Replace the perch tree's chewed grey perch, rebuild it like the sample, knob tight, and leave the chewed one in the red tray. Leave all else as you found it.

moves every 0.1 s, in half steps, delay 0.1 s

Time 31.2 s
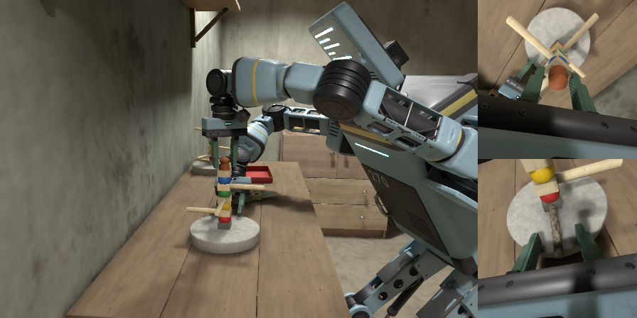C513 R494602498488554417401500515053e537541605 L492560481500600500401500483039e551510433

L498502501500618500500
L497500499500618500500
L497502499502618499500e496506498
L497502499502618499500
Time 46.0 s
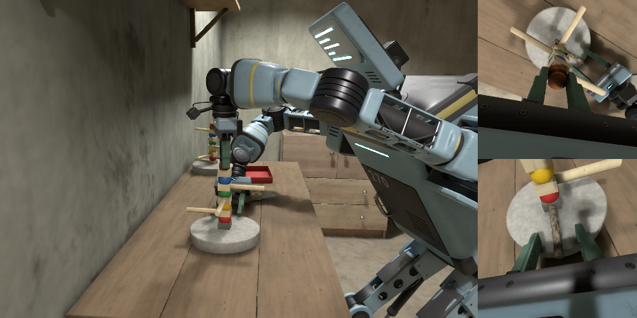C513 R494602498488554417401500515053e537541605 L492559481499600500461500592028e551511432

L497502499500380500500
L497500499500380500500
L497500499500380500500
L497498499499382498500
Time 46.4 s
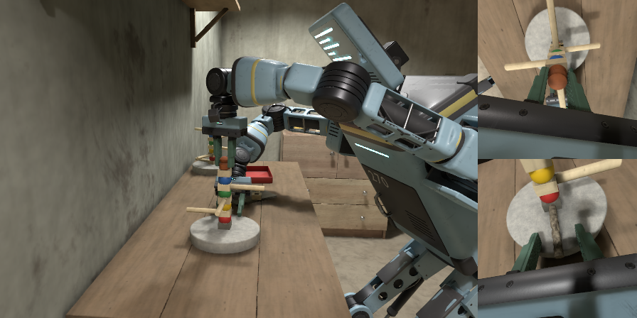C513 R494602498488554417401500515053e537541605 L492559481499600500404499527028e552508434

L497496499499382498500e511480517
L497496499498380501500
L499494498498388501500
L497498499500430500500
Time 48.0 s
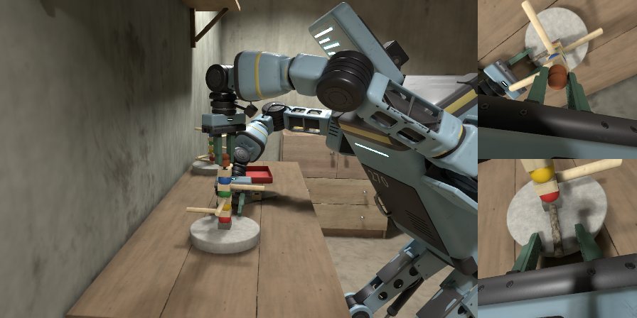C513 R494602499488555417401500515053e537541605 L491556481499600500424500435028e555504437

R504468517 L545472477500552500500
R505458521503500501500 L562498463502566499500
R504452519504500499500 L569534453502572499500e516490399
R502444513506500498500 L571562452501580497500e507518393
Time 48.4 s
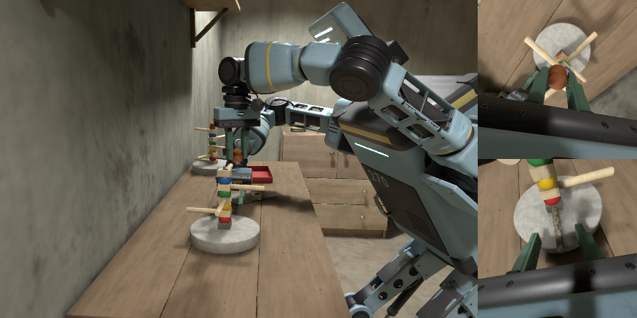C513 R495594503488557418401500514053e540533608 L504556474499600500403499476028e560498421

R501428504504500499500 L573576458501586497500e497546396
R500420493504500499500 L575586468499588498500e495554411
R498418479506500498500 L575590475500590500500e499548431
R496422469507500500500 L574592481502590499500e500544447
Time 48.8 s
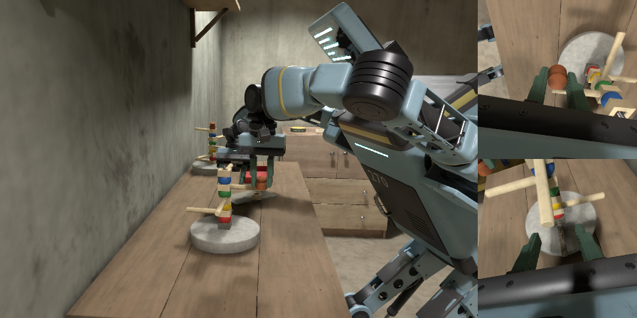C513 R495577502488560421401500515053e543521607 L520574466499600500409499541028e559508401

R494426463507500500500e493460468 L574594484501590497500
R492434460506500498500e487476467 L573594487499590498500
R492446460e488474465 L571594490500588500500
R492462464503500501500 L556580493502574499500
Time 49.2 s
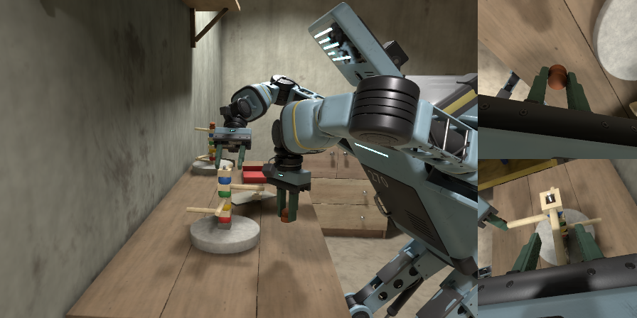C513 R493563493489563423401500515053e541513600 L535594463499600500455500589028e559518394

R496480473 L534558496502552499500
R499492484 L516534499500530500500
R498498494500500500500
hold
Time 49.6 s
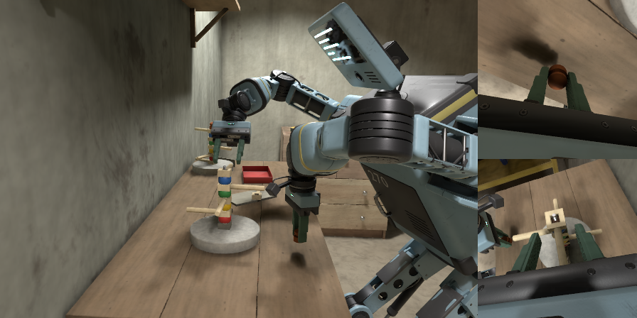C513 R493560489489564424401500515053e540511596 L540603463500600500480500598028e557523392

L500500500
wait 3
L502500499
hold
hold
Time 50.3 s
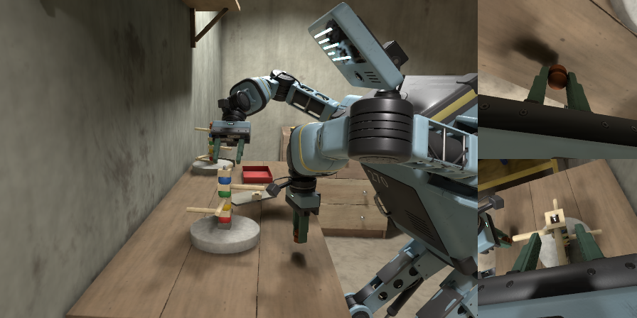C513 R493560489489564424401500514053e540511596 L540603463500600500480500598028e557523392

R499502498 L500502500
R496510481496500501500e486520493 L500514500
R495518460491500501500e474532484 L500526500
R494522456490500500500 L498530501
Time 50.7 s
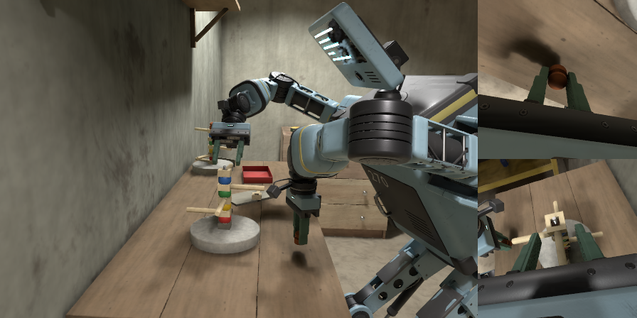C513 R492562485489562422401500514053e537514594 L541606463500600500479500598028e557524393

R496516462491500501491 L498526501
R497510478 L502516499
R499504491498500501476 L502506499500500500510
L500502500500500500509
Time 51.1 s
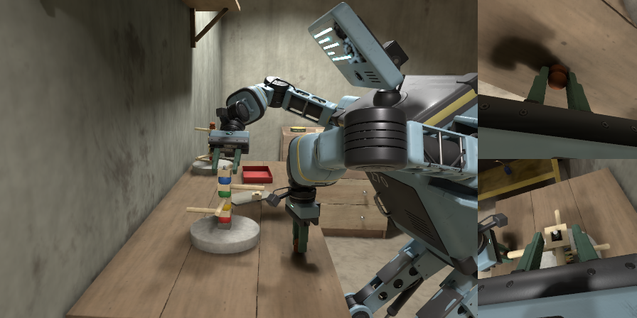C513 R492564479488559420401500514033e534516590 L540610463500600500479500598030e556526393

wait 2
R500500500
L500498500
R500494500 L500490500500500500516
R500484500502500499500 L500464500
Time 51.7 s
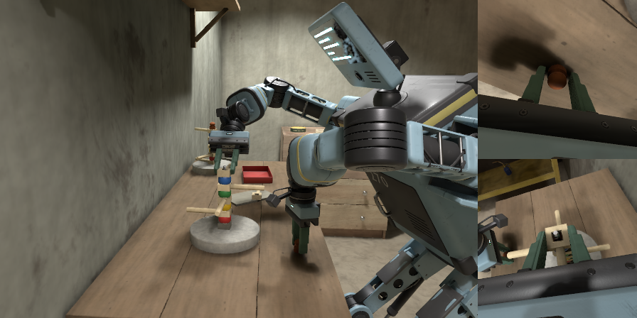C513 R492564479488558420401500514032e534516591 L540609463500600500479500598037e556526393

R500470500506500498500 L496436501499506503500
R502460499509500499500 L477426501499530513500
R499456503512500499500 L454428500499554527500e522458493
R492464524 L434436499502566535500e525468480
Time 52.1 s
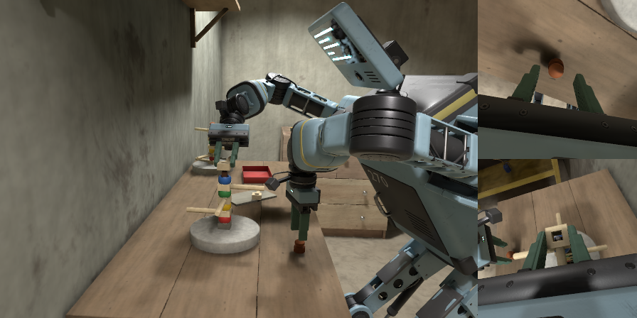C513 R492557479489562423401500514032e536510588 L537596463493600500495499600053e560518391

R486478551 L424442499506568537500e528488466
R481522571 L417446499512568535500e529510454
R481568578 L418448500515570533500e530522448
R482594573 L421452501519568531500e527532450
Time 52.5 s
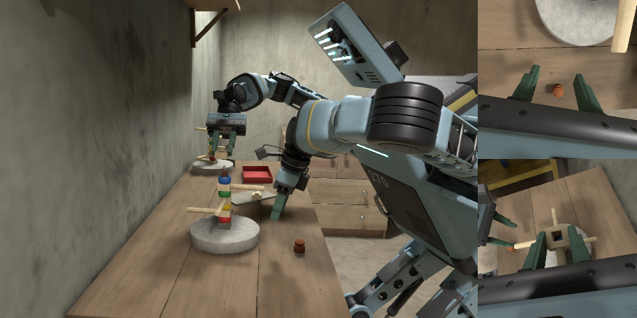C513 R489558491489564424401500514032e539516598 L520583463470594516545499590053e566519382

R483600567 L426454505521566527500
R483598565 L430454511526564524500e505556472
R482596563 L435454518526562521500e489586483
R481598561 L438454526528562517500e470608509
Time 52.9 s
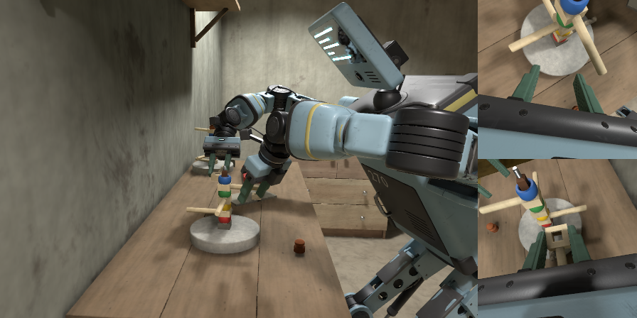C513 R485579506489564424401500514032e540529607 L504573464467582547581499558053e567532376

R481602561 L440456533531564513500e455594538
R486594553 L453466537528556510500
R490568536 L473476535522540507500
R495540518 L491488526513524505500
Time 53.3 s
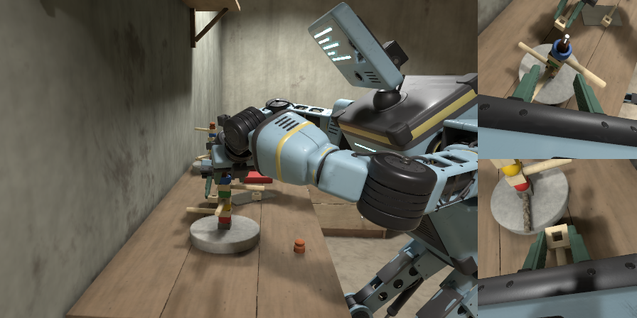C513 R481600518489564424401500514032e541541610 L493564470486567573598499519053e558546385

R499514506
hold
R500500500 L501502502500500500500
hold
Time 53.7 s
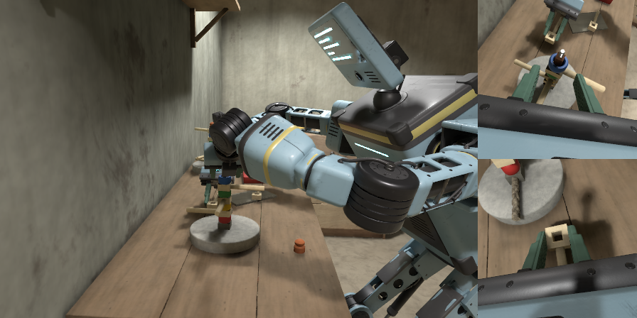C513 R481603519489564424401500514032e541541610 L492563473490564576599501512053e557547386

R500508500 L498506511
R502520499 L497516528
R500530500 L495524539499500498500
R500530500 L494524541
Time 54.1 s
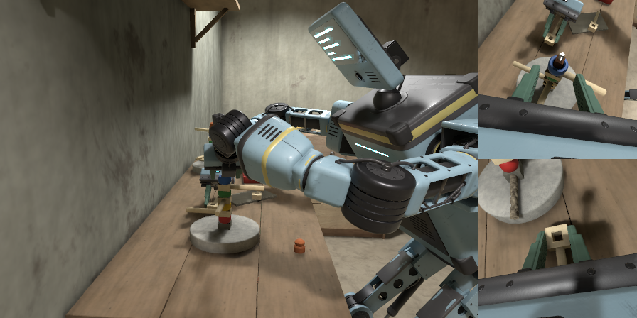C513 R481606519489564424401500514032e541543610 L492565477491564576599500512053e555548390

R500522500 L496516529500500500495
R500510500 L500508514
R500504500500500500510 L499502503500500500474
R500500500500500500508
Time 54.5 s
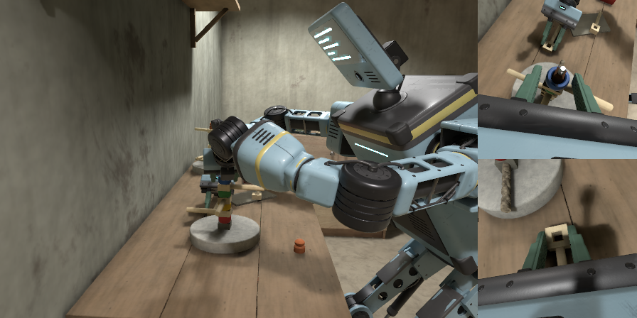C513 R481610519489564424401500514032e540545610 L491568482491564576599500512041e554549392

hold
hold
L500498500
R500498500
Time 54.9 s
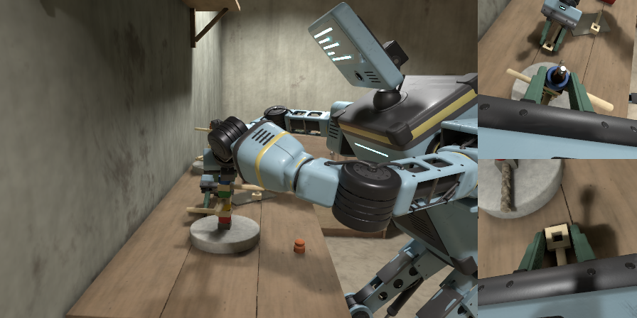C513 R481610519489564424401500514040e540545610 L491568482491565576599500512033e554549392

R499486503500500500513 L500484500
R501470509 L500464500
R505454507 L500444500
R509446496 L501432502
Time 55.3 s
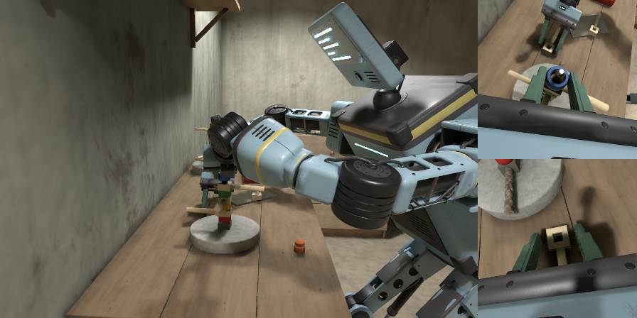C513 R481605520489564424401500514053e542542611 L491563482491565576599500512033e553546393

R515442483 L505438487
R519438470 L513456462
R522438461 L522494439
R524438457e499466491 L530546426
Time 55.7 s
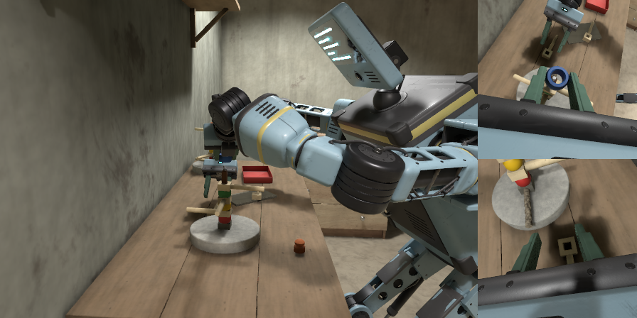C513 R485592516489564424401500514053e543534611 L493552477491565576599500512033e556542388

R526440456 L531586425
R525442454 L528604435e549554440
R522444451 L524610440e548552450
R523446448 L523612441500500500500e548552457
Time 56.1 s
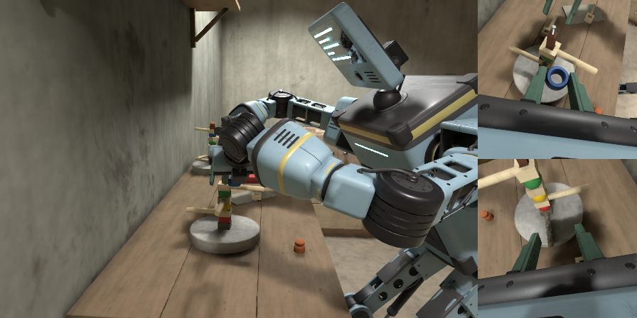C513 R490579506489564424401500514053e542525607 L500571462491564576599500512033e567554375

R519452450 L521610442e547550463
R513464452 L519610443
R507476461 L515594454
R501488473 L509566470
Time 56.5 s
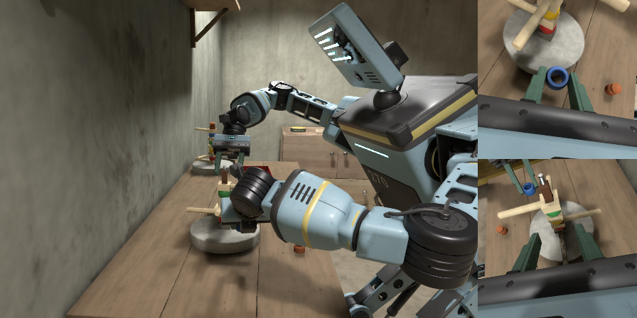C513 R494570496489564424401500514053e540518601 L504594449491564576599500512033e576564369

R500496486 L505538487
L502516496
R499500498
hold
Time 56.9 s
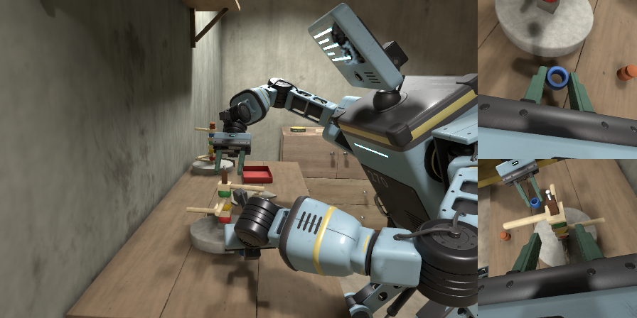C513 R494569493489564424401500514053e539518600 L505602446491565576599500512033e578566368

hold
R496510481 L500514500
R494520458502500499500 L501528502
R492524452 L500532500
R495518460500498500491 L499526498
